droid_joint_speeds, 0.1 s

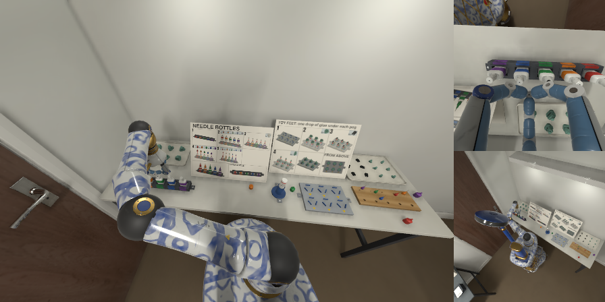R joints -74 69 -81 72 67 89 -40, 497 351 907, -2 -1 -100, 71 70 -2, 9, tips 0 -12 133, 11 5 132, -11 6 133. Torso joints 482. Base. Camera 18 135 1507, 67 -14 -73, -20 -98 0

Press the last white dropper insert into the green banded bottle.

[0.23, 0.14, 0.13, -0.59, 0.06, 0.04, 0.36, 1.00, 0.000, 0.000, 0.000, 0.000, 0.000, 0.000, 0.000, 0.000, 0.000, -0.005, 0.000, 0.000, 0.00]
